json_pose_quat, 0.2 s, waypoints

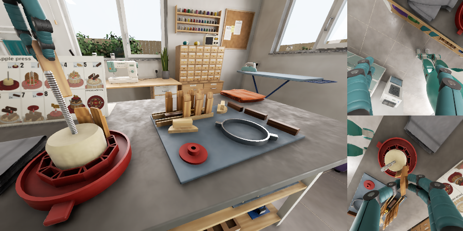R 559 -49 1083, -5 -1 -100, 96 27 -5, 8, tips 0 -13 144, 12 12 146, -12 12 146. L 275 392 1181, 0 1 -100, 0 -100 -1, 126, tips 0 75 145, 12 -74 147, -12 -74 147. Base. Head -42 26. Camera 176 -62 1070, 67 -61 -44, -67 -74 0
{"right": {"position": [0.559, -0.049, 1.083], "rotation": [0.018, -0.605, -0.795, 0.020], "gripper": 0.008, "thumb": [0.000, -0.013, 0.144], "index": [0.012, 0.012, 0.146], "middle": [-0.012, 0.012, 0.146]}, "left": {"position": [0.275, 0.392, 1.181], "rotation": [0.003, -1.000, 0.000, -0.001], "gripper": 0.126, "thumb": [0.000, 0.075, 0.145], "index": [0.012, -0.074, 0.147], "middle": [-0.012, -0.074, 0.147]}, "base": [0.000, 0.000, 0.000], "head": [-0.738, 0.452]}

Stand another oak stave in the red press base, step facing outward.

{"right": {"position": [0.564, -0.031, 1.070], "rotation": [0.019, -0.636, -0.771, 0.015], "gripper": 0.000, "thumb": [0.000, 0.005, 0.135], "index": [0.012, -0.004, 0.139], "middle": [-0.012, -0.004, 0.139]}, "head": [-0.737, 0.452]}
